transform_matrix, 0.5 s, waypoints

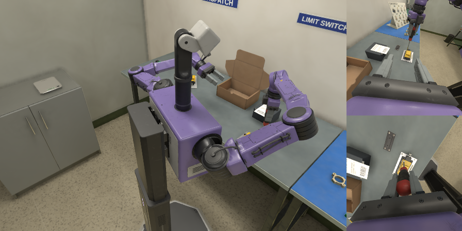R 508 -19 197, 0 0 -100, -61 -79 0, 30. L 413 300 259, 39 -85 -34, -91 -42 0, 58. Base. Camera -270 -679 942, 30 72 -62, 92 -39 -2
right matrix: 0.789 -0.615 -0.002 0.508 -0.615 -0.789 0.000 -0.019 -0.002 0.001 -1.000 0.197; gripper: 0.030
left matrix: 0.142 -0.909 0.391 0.413 -0.309 -0.416 -0.855 0.300 0.940 0.000 -0.341 0.259; gripper: 0.058
base: 0.000 0.000 0.000

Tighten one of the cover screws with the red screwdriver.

right matrix: 0.331 -0.943 0.000 0.507 -0.943 -0.331 0.000 -0.018 0.000 0.000 -1.000 0.188; gripper: 0.020
left matrix: 0.142 -0.909 0.391 0.413 -0.309 -0.416 -0.855 0.300 0.940 0.000 -0.340 0.259
